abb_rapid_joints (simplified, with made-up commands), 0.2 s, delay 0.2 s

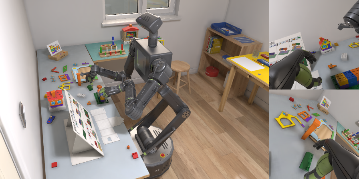R joints 13 8 -4 108 -32 -111 68, 426 -337 48, 0 -3 -100, 17 -98 3, 90, tips 15 -6 124, 24 99 125, 6 99 125, -10 40 66, -21 39 59. L joints 50 21 -100 127 -22 -94 110, 374 -42 115, 45 -36 -82, -89 -9 -45, 54, tips 15 -12 124, 23 -81 126, 7 -81 125, -10 -40 66, -21 -39 59. Torso joints 395. Base. Camera 674 1317 1109, -31 -77 -56, -93 35 3
T_ROB_R: MoveAbsJ [12.8,7.9,-4.2,108.1,-32.2,-111.4,68.2], v10, fine, tool0;
T_ROB_R: g_MoveTo 89.9;
T_ROB_R: Set_thumb [14.6,-5.8,123.9];
T_ROB_R: Set_index [23.8,99.1,125.3];
T_ROB_R: Set_middle [6.0,99.1,125.0];
T_ROB_R: Set_ring [-10.0,39.9,65.8];
T_ROB_R: Set_little [-21.1,39.1,59.5];
T_ROB_L: MoveAbsJ [49.9,21.4,-100.2,127.3,-22.3,-94.4,110.2], v10, fine, tool0;
T_ROB_L: g_MoveTo 53.9;
T_ROB_L: Set_thumb [14.9,-12.1,124.1];
T_ROB_L: Set_index [23.4,-80.9,125.6];
T_ROB_L: Set_middle [6.6,-81.1,125.5];
T_ROB_L: Set_ring [-10.0,-39.9,66.1];
T_ROB_L: Set_little [-21.5,-38.9,59.4];
Set_torso [395.4];
Set_base [0.0,0.0,0.0];

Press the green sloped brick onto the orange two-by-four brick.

T_ROB_R: MoveAbsJ [12.5,7.6,-4.1,107.6,-32.5,-110.9,69.0], v10, fine, tool0;
T_ROB_R: Set_thumb [14.7,-5.7,124.0];
T_ROB_R: Set_index [23.7,99.3,125.3];
T_ROB_R: Set_middle [6.0,99.3,125.0];
T_ROB_R: Set_ring [-10.1,40.0,65.4];
T_ROB_R: Set_little [-20.7,39.1,59.7];
T_ROB_L: g_MoveTo 54.0;
T_ROB_L: Set_thumb [15.6,-12.1,124.0];
T_ROB_L: Set_index [23.4,-81.6,125.1];
T_ROB_L: Set_middle [6.6,-82.0,125.0];
T_ROB_L: Set_ring [-10.0,-39.8,66.1];
T_ROB_L: Set_little [-20.7,-39.0,58.7];
